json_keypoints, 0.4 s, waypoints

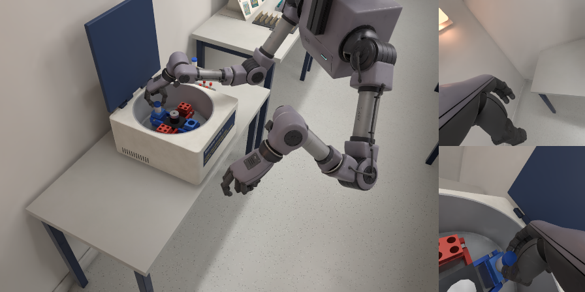R 622 -285 191, 1 1 -100, 97 -25 1, 24, tips 15 25 124, 22 64 126, 5 64 125, -12 43 56, -28 40 51. L 504 400 401, 0 1 -100, -100 0 0, 62, tips 15 -8 125, 24 -85 125, 5 -85 126, -11 -40 66, -27 -38 59. Base. Camera 785 957 1183, -25 -66 -71, -95 31 4
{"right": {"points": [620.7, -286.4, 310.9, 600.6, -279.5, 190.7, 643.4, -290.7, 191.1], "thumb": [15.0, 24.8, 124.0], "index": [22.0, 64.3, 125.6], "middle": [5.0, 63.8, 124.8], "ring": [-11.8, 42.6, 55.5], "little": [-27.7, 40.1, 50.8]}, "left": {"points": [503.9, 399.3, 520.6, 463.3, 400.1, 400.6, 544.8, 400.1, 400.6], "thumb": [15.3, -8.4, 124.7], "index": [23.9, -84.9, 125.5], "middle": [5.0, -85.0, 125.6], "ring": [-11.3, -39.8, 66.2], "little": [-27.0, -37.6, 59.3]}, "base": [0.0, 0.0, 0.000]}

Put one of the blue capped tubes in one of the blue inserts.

{"right": {"points": [620.6, -286.4, 307.8, 599.8, -279.3, 187.6, 644.3, -291.0, 188.0], "thumb": [14.9, 23.6, 124.0], "index": [22.0, 65.2, 125.6], "middle": [5.0, 64.8, 124.7], "ring": [-11.5, 41.8, 56.2], "little": [-27.5, 40.2, 50.8]}, "left": {"points": [504.4, 398.8, 520.7, 463.6, 399.7, 400.7, 545.2, 400.1, 400.7], "thumb": [15.4, -8.3, 124.7], "index": [24.2, -85.2, 125.5], "middle": [5.0, -85.1, 125.7], "ring": [-11.5, -39.8, 65.5], "little": [-27.3, -37.7, 59.0]}, "base": [0.1, 0.3, 0.000]}
